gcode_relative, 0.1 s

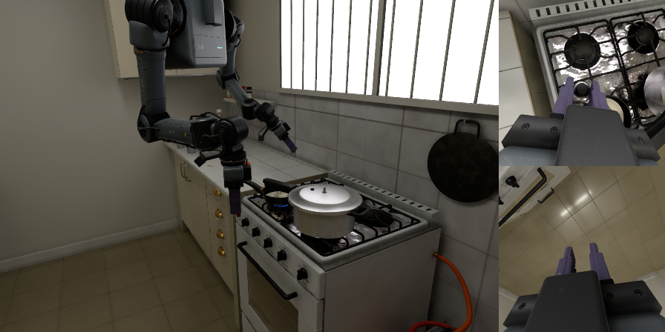R 312 -330 241, 1 -1 -100, 42 -91 1, 26. L 285 350 235, 54 25 -80, 43 -90 0, 27. Base. Camera 667 -1047 607, -38 88 -30, 92 39 -4

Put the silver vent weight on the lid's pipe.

T2 G91 G1 X0.0 Y0.0 Z0.0 A0.0 B0.0 C0.0 S0.0
M100 (base) 14.0 -26.2 -0.6
